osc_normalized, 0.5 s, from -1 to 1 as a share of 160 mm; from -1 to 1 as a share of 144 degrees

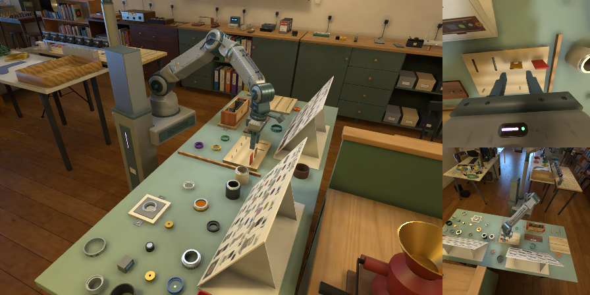R 0 -594 76, -1 6 -100, -98 -20 0, 42. Base. Camera -871 -1046 680, 68 49 -54, 59 -81 2

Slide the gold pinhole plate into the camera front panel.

[0.002, -0.008, -0.127, 0.000, 0.000, 0.000, 0.24, 0.000, 0.000, 0.000]
